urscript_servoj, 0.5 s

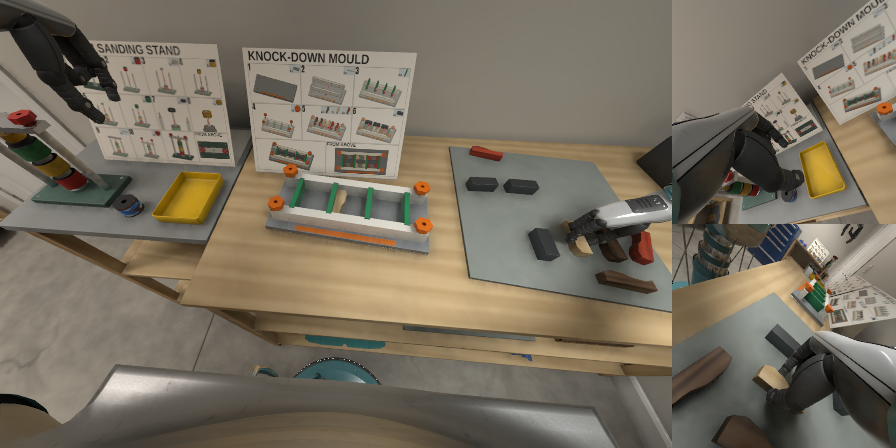R joints 89 67 -95 46 133 -87 -111, 462 -530 852, 0 0 -100, 12 99 0, 13, tips 15 26 124, 15 64 126, 6 43 74. L joints 120 75 -76 119 79 -96 55, 466 363 1125, 1 0 -100, -97 -25 -1, 26, tips 15 -18 124, 15 -76 125, 6 -43 74. Torso joints 247. Base. Camera 164 5 1290, 57 4 -82, 7 -100 0
servoj([1.5470, 1.1729, -1.6635, 0.8046, 2.3300, -1.5151, -1.9323]) # right
rq_move(222) # right
set_thumb([0.015, 0.026, 0.124]) # right
set_index([0.015, 0.064, 0.126]) # right
set_middle([0.006, 0.043, 0.074]) # right
servoj([2.0932, 1.3004, -1.3183, 2.0777, 1.3783, -1.6840, 0.9589]) # left
rq_move(186) # left
set_thumb([0.015, -0.018, 0.124]) # left
set_index([0.015, -0.076, 0.125]) # left
set_middle([0.006, -0.043, 0.074]) # left
set_torso([0.247])
set_base([0.000, 0.000, 0.0000])

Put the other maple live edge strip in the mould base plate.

servoj([1.5540, 1.1772, -1.6617, 0.8112, 2.3254, -1.5191, -1.9255]) # right
rq_move(255) # right
set_thumb([0.017, 0.042, 0.119]) # right
set_index([0.018, 0.048, 0.120]) # right
set_middle([0.006, 0.043, 0.070]) # right
set_middle([0.006, -0.043, 0.073]) # left
set_base([0.000, 0.000, 0.0003])
